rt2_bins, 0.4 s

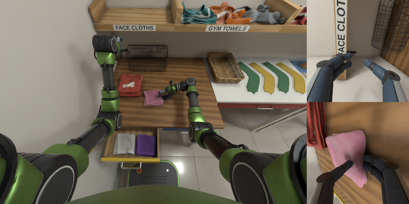R 628 -63 796, 2 60 -80, 10 -80 -60, 23, tips 0 -21 146, 12 20 146, -12 19 147. L 776 200 1138, 98 -2 -22, -22 0 -98, 26, tips 0 22 146, 12 -21 147, -12 -21 146. Base. Head 0 57. Camera 105 0 1540, 54 0 -84, 0 -100 0

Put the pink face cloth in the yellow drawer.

0 129 132 126 128 128 128 255 128 132 128 128 124 128 128 123 128 128 128 128 128 128 128 202 128 128 128 128 128 128 128 128 128 128 128 128 128 128
